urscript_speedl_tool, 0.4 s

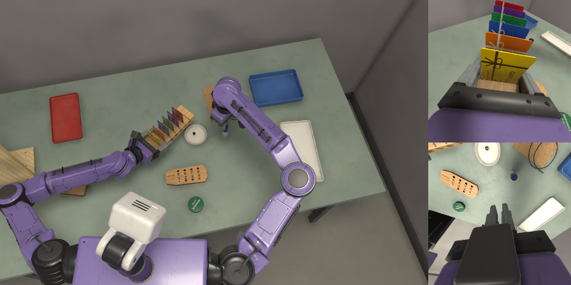R 60 1203 620, 0 100 0, 65 0 76, 13. L -170 1298 606, 59 42 69, 76 0 -65, 74. Base. Camera 1438, 2 91 41, 100 -2 0

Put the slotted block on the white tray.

speedl(in_tool([-0.002, 0.000, 0.001, 0.00, 0.00, 0.00]), a=5) # right
rq_move(220) # right
speedl(in_tool([0.000, 0.001, 0.001, 0.00, 0.00, 0.00]), a=5) # left
rq_move(98) # left
set_base([-0.124, 0.014, -0.588])
